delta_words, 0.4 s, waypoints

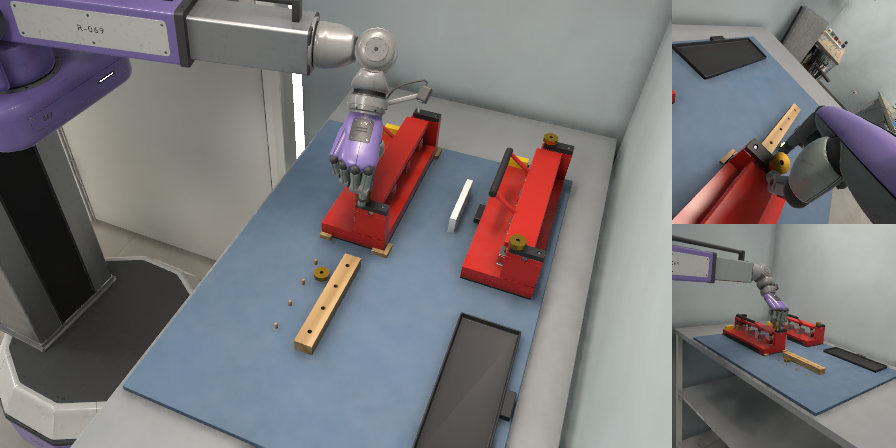R 49 690 791, -1 100 1, -27 1 -96, 7, tips 16 28 122, 15 68 123, 7 33 70, -8 29 65, -18 31 57. Base. Camera 820, 0 69 72, 100 0 0

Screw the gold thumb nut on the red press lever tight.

R left 1 ccw 55 tipright 1 open 8t500495500i500504500m500500509r499501507l501499507 B500500500
